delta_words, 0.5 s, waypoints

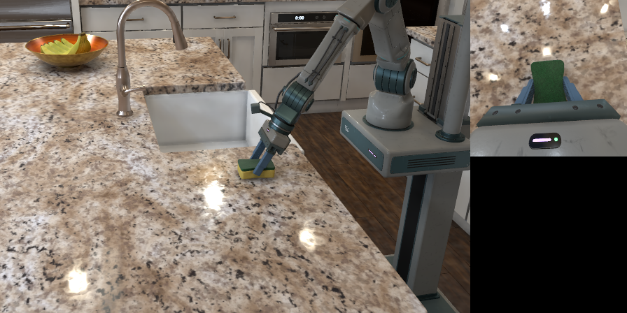R 77 729 1477, -47 88 -9, -18 0 98, 55. Camera 1012, 1 43 90, 100 -3 0

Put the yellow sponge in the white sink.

R left 7 up 37 away 16 tipaway 0 close 1
